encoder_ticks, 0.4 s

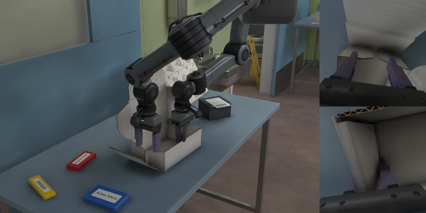R joints 1 -3 -50 78 4 -80 79, 301 62 868, 1 1 -100, 55 84 1, 32. L joints 60 45 -99 90 -59 -20 10, 419 269 937, 0 0 -100, 86 -51 0, 67. Torso joints 658. Base. Camera 252 1482 1574, 9 -92 -37, -100 -9 -2
2061,2018,1484,2939,2091,1133,2945,32,2735,2557,919,3068,1378,1815,2164,67,658,0,0,2048

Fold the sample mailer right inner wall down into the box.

2062,2021,1479,2939,2095,1129,2948,0,2736,2565,920,3080,1373,1810,2169,67,657,0,0,2048
